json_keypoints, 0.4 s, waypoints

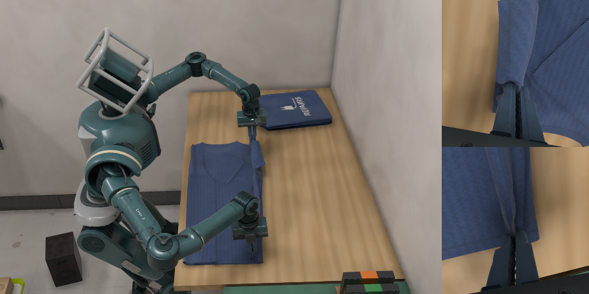R 476 -293 851, 10 1 -99, 99 1 10, 4. L 507 201 943, 5 0 -100, -100 -1 -5, 3. Base. Camera 403 -1374 2079, -1 80 -60, 100 -1 -3
{"right": {"points": [464.3, -294.2, 970.4, 464.6, -293.2, 849.8, 488.1, -292.9, 852.2]}, "left": {"points": [501.0, 201.4, 1062.6, 495.3, 201.4, 942.1, 518.3, 201.6, 943.3]}, "base": [0.0, 0.0, 0.000]}

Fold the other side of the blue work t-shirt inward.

{"right": {"points": [462.7, -293.9, 970.2, 466.3, -293.2, 849.9, 486.2, -293.0, 852.1]}, "left": {"points": [495.9, 201.7, 1062.5, 491.2, 201.7, 942.1, 512.4, 201.9, 943.2]}, "base": [0.3, 0.0, 0.000]}
